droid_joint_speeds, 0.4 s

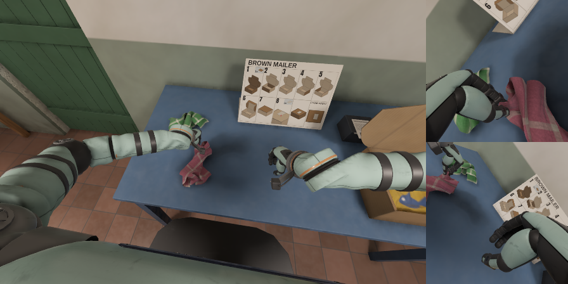R joints 60 62 -84 139 51 -88 112, 343 -139 212, 0 0 -100, 97 25 0, 20, tips 13 23 104, 18 55 105, 4 56 106. L joints 42 40 -68 90 37 -64 83, 486 145 64, 0 0 -100, -99 13 0, 0, tips 12 -31 105, 18 -42 105, 3 -39 106. Torso joints 383. Base. Head 9 54. Camera 73 10 704, 56 9 -82, 15 -99 0

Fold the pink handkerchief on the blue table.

[-0.01, 0.00, 0.00, 0.00, -0.01, 0.00, 0.00, 0.75, 0.000, 0.000, 0.000, 0.000, 0.000, 0.000, 0.000, 0.000, 0.000, 0.09, 0.18, 0.05, 0.34, 0.24, -0.27, 0.10, 0.99, 0.000, 0.000, 0.000, 0.000, 0.000, 0.000, 0.000, 0.000, 0.000, 0.003, 0.000, 0.000, 0.000, 0.00, 0.00]
